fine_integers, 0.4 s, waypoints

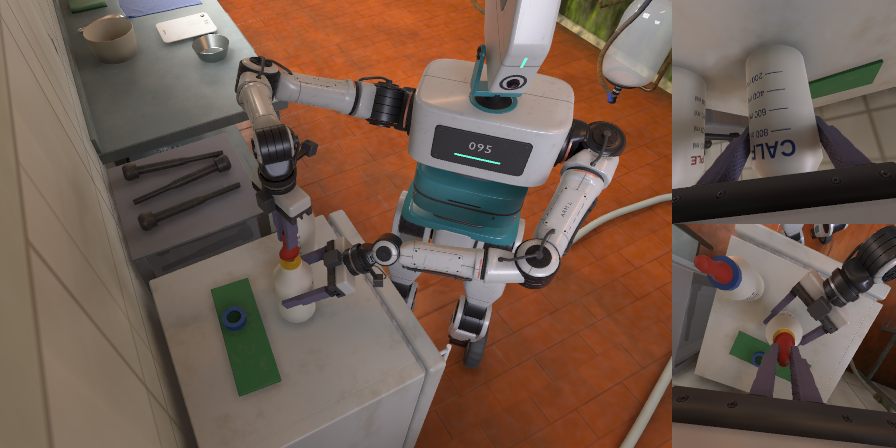R 444 -333 1133, 0 0 -100, 50 87 0, 19. L 449 -343 956, 31 -81 -50, 93 36 0, 91. Base. Camera 1002 -19 1942, -60 -22 -77, -33 94 -1
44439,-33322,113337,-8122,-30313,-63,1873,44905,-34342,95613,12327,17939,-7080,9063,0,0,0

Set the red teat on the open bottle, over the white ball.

44524,-33370,111576,-8119,-30315,-65,1688,44909,-34346,95612,12334,17940,-7067,8174,-28,5,1
